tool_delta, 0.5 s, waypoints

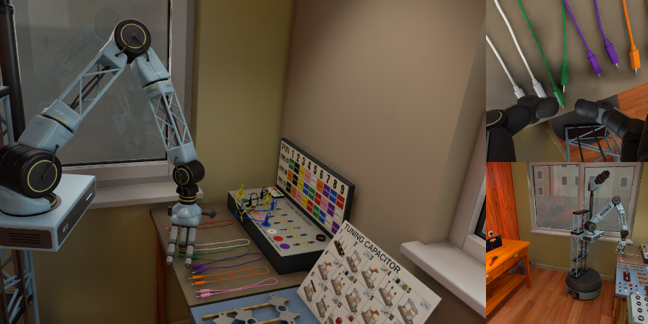R -138 826 1293, 0 100 -7, -5 -7 -100, 19, tips 0 -22 157, 30 122 159, 0 20 160, -30 123 158. Base. Camera 1631, 3 35 94, 100 -8 0

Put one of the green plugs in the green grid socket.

R534496526504500500500t500500500i500503498m500500500r500502498 B500500500
